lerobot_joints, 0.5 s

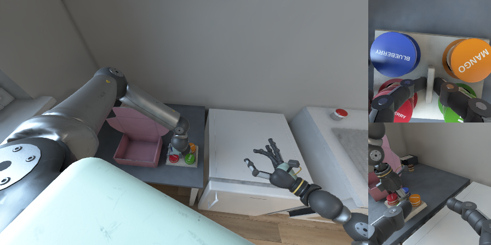R joints -9 46 -9 116 -42 15 123, 460 -113 248, 39 90 -20, 92 -40 0, 44, tips 0 -32 145, 23 103 129, 0 30 147, -23 103 129. L joints 78 35 -123 108 -53 -36 -91, 445 203 36, 24 9 -97, 35 -94 0, 3, tips 0 11 145, 23 -81 144, 0 -9 146, -23 -82 143. Torso joints 915. Base. Head 26 52. Camera 122 32 785, 55 27 -79, 44 -90 0
{"right_j1.pos": -9.1, "right_j2.pos": 46.0, "right_j3.pos": -9.5, "right_j4.pos": 116.3, "right_j5.pos": -41.6, "right_j6.pos": 15.0, "right_j7.pos": 123.4, "right_grip.pos": 35, "right_thumb_x.pos": 0.0, "right_thumb_y.pos": -31.9, "right_thumb_z.pos": 144.7, "right_index_x.pos": 23.0, "right_index_y.pos": 102.6, "right_index_z.pos": 128.9, "right_middle_x.pos": 0.0, "right_middle_y.pos": 29.9, "right_middle_z.pos": 146.5, "right_ring_x.pos": -23.0, "right_ring_y.pos": 102.6, "right_ring_z.pos": 128.9, "left_j1.pos": 77.7, "left_j2.pos": 35.4, "left_j3.pos": -122.9, "left_j4.pos": 108.1, "left_j5.pos": -53.4, "left_j6.pos": -36.3, "left_j7.pos": -90.8, "left_grip.pos": 2, "left_thumb_x.pos": 0.0, "left_thumb_y.pos": 11.3, "left_thumb_z.pos": 144.6, "left_index_x.pos": 23.0, "left_index_y.pos": -80.6, "left_index_z.pos": 144.1, "left_middle_x.pos": 0.0, "left_middle_y.pos": -8.9, "left_middle_z.pos": 146.0, "left_ring_x.pos": -23.0, "left_ring_y.pos": -81.6, "left_ring_z.pos": 143.4, "t1.pos": 915.4, "forward.pos": 0.0, "left.pos": 0.0, "turn_left.pos": 0.0, "pan.pos": 26.0, "tilt.pos": 52.1}

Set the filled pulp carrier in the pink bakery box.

{"right_j1.pos": -9.2, "right_j2.pos": 46.0, "right_j3.pos": -9.4, "right_j4.pos": 116.4, "right_j5.pos": -41.5, "right_j6.pos": 15.0, "right_j7.pos": 123.4, "right_grip.pos": 35, "right_thumb_x.pos": 0.0, "right_thumb_y.pos": -32.6, "right_thumb_z.pos": 145.0, "right_index_x.pos": 23.0, "right_index_y.pos": 103.3, "right_index_z.pos": 129.2, "right_middle_x.pos": 0.0, "right_middle_y.pos": 30.4, "right_middle_z.pos": 146.7, "right_ring_x.pos": -23.0, "right_ring_y.pos": 103.3, "right_ring_z.pos": 129.2, "left_j1.pos": 83.7, "left_j2.pos": 39.1, "left_j3.pos": -120.6, "left_j4.pos": 119.0, "left_j5.pos": -62.8, "left_j6.pos": -35.4, "left_j7.pos": -82.5, "left_grip.pos": 0, "left_thumb_x.pos": 0.0, "left_thumb_y.pos": -1.0, "left_thumb_z.pos": 138.9, "left_index_x.pos": 23.0, "left_index_y.pos": -79.3, "left_index_z.pos": 144.8, "left_middle_x.pos": 0.0, "left_middle_y.pos": 8.6, "left_middle_z.pos": 137.5, "left_ring_x.pos": -23.0, "left_ring_y.pos": -78.0, "left_ring_z.pos": 145.1, "t1.pos": 915.6, "forward.pos": -0.1, "left.pos": -0.3, "turn_left.pos": 0.0, "pan.pos": 25.9, "tilt.pos": 52.0}
